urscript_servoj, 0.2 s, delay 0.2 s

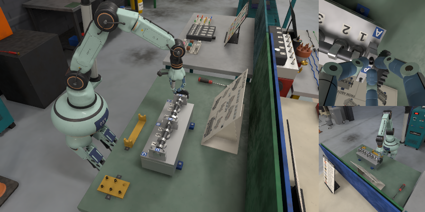R joints -20 21 95 -3 56 -63, 464 173 205, 0 0 -100, 9 100 0, 12, tips 0 -14 147, 12 7 146, -12 7 146. Torso joints 266. Base. Camera 714 -770 945, -26 70 -66, 94 33 -2
servoj([-0.3549, 0.3666, 1.6635, -0.0580, 0.9724, -1.1003])
rq_move(234)
set_thumb([0.000, -0.014, 0.147])
set_index([0.012, 0.007, 0.146])
set_middle([-0.012, 0.007, 0.146])
set_torso([0.266])
set_base([0.000, 0.000, 0.0000])

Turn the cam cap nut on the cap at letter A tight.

servoj([-0.3548, 0.3710, 1.6569, -0.0618, 0.9789, -1.4156])
rq_move(248)
set_thumb([0.000, -0.010, 0.147])
set_index([0.009, 0.005, 0.147])
set_middle([-0.009, 0.005, 0.147])
